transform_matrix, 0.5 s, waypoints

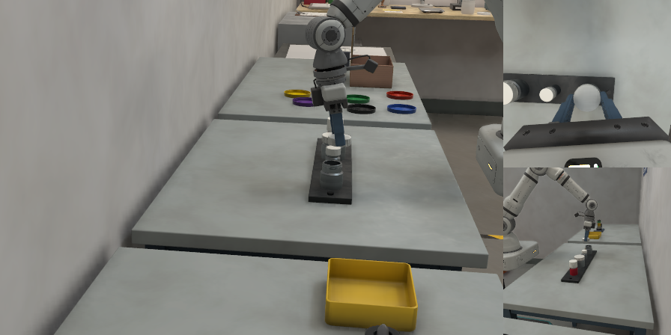R 516 211 125, -18 -2 -98, -13 99 0, 48. Base. Camera 513 1770 539, 12 -95 -30, -99 -13 2
matrix: -0.976 -0.128 -0.178 0.516 -0.126 0.992 -0.020 0.211 0.180 0.003 -0.984 0.125; gripper: 0.048
base: 0.000 0.000 0.000

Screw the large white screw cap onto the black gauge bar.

matrix: -0.971 -0.160 -0.177 0.528 -0.158 0.987 -0.026 0.223 0.179 0.002 -0.984 0.130; gripper: 0.042
